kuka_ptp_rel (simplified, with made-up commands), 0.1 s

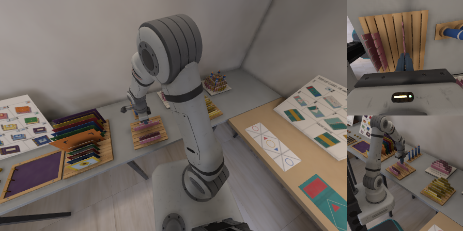R joints -32 23 121 0 36 112, 432 229 880, 0 0 -100, 99 16 0, 2. Torso joints 458. Camera -3 136 1482, 60 -12 -79, -19 -98 0

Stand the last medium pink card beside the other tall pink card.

PTP_REL {A1 0.00, A2 -0.46, A3 -0.14, A4 0.00, A5 0.60, A6 0.00}
GRIP(0.3)
